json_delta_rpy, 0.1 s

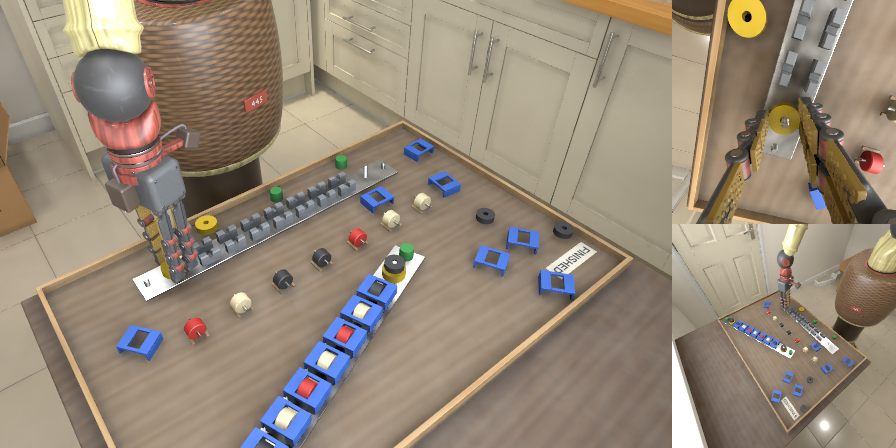R 400 -377 42, 0 0 -100, 99 11 0, 32. Base. Camera 940 -641 599, -48 57 -67, 78 63 -2

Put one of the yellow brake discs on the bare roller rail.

{"arm": {"position": {"x": -0.5, "y": 0.1, "z": 0.0}, "grip": 0.00}}
